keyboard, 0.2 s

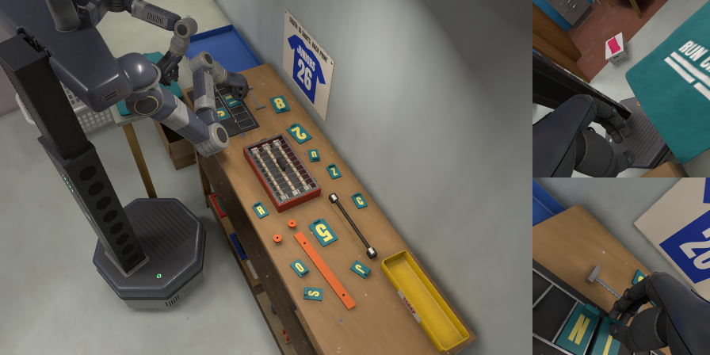R -108 1204 1301, 11 99 -7, 90 -6 42, 2, tips 14 38 125, 24 54 126, 6 55 125, -11 43 56, -22 42 51. L -371 1162 1349, 11 99 4, 89 -11 43, 16, tips 15 -31 125, 24 -62 125, 7 -62 125, -10 -40 66, -22 -39 60. Base. Camera 1243, 0 80 60, 100 0 0

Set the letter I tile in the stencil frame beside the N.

R> a1 f4 w1 x2
